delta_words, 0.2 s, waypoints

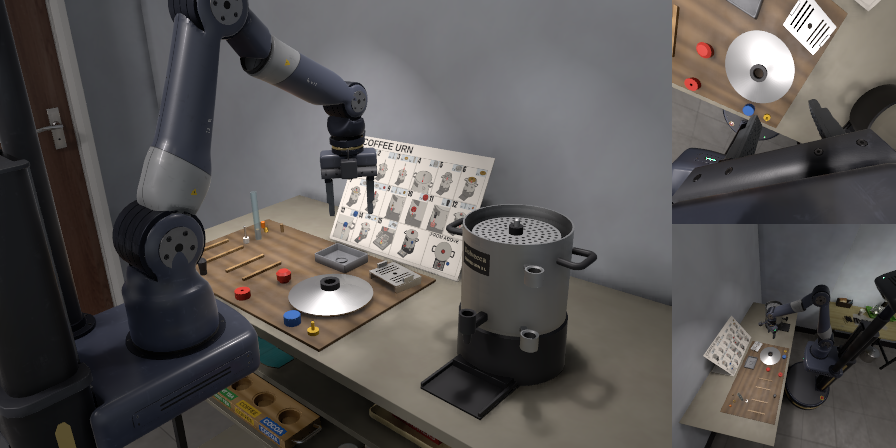R 5 443 1170, 0 100 0, 100 0 1, 67. Base. Camera 1460, -2 38 93, 100 6 0

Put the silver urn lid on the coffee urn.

R left 57 down 115 away 41 tipaway 0 B500500500
